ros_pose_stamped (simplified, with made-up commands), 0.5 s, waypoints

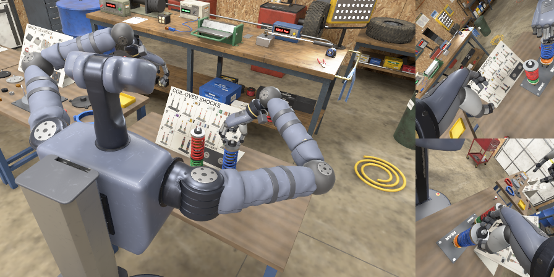R 468 -179 1037, 0 0 -100, -23 97 0, 29, tips 15 25 124, 24 69 125, 7 69 125, -10 40 66, -21 39 59. L 501 160 1181, 0 0 -100, -86 50 0, 46, tips 15 -16 124, 24 -77 125, 6 -77 125, -10 -40 66, -22 -39 59. Base. Camera -372 -400 1687, 75 29 -60, 39 -92 5
right_pose: {position: {x: 0.4685, y: -0.1794, z: 1.0370}, orientation: {x: -0.114, y: 0.993, z: -0.002, w: 0.001}}
right_gripper: {position: 0.0294}
right_thumb: {thumb_x: 0.0150, thumb_y: 0.0246, thumb_z: 0.1242}
right_index: {index_x: 0.0239, index_y: 0.0690, index_z: 0.1252}
right_middle: {middle_x: 0.0066, middle_y: 0.0690, middle_z: 0.1250}
right_ring: {ring_x: -0.0103, ring_y: 0.0403, ring_z: 0.0658}
right_little: {little_x: -0.0212, little_y: 0.0390, little_z: 0.0591}
left_pose: {position: {x: 0.5008, y: 0.1604, z: 1.1809}, orientation: {x: 0.499, y: -0.867, z: 0.001, w: 0.001}}
left_gripper: {position: 0.0455}
left_thumb: {thumb_x: 0.0151, thumb_y: -0.0164, thumb_z: 0.1240}
left_index: {index_x: 0.0238, index_y: -0.0772, index_z: 0.1253}
left_middle: {middle_x: 0.0059, middle_y: -0.0767, middle_z: 0.1249}
left_ring: {ring_x: -0.0098, ring_y: -0.0402, ring_z: 0.0659}
left_little: {little_x: -0.0216, little_y: -0.0395, little_z: 0.0595}
base: {forward: 0.0000, left: 0.0000, turn_left: 0.000}

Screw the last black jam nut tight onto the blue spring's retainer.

right_pose: {position: {x: 0.4680, y: -0.1791, z: 1.0368}, orientation: {x: -0.237, y: 0.972, z: -0.002, w: 0.002}}
right_gripper: {position: 0.0096}
right_thumb: {thumb_x: 0.0166, thumb_y: 0.0410, thumb_z: 0.1205}
right_index: {index_x: 0.0229, index_y: 0.0611, index_z: 0.1233}
right_middle: {middle_x: 0.0059, middle_y: 0.0616, middle_z: 0.1225}
right_ring: {ring_x: -0.0103, ring_y: 0.0404, ring_z: 0.0631}
right_little: {little_x: -0.0207, little_y: 0.0390, little_z: 0.0568}
left_pose: {position: {x: 0.5006, y: 0.1605, z: 1.1811}, orientation: {x: 0.499, y: -0.867, z: 0.002, w: 0.002}}
left_gripper: {position: 0.0459}
left_thumb: {thumb_x: 0.0148, thumb_y: -0.0162, thumb_z: 0.1241}
left_index: {index_x: 0.0237, index_y: -0.0770, index_z: 0.1252}
left_little: {little_x: -0.0215, little_y: -0.0396, little_z: 0.0593}
base: {forward: 0.0002, left: 0.0000, turn_left: 0.000}
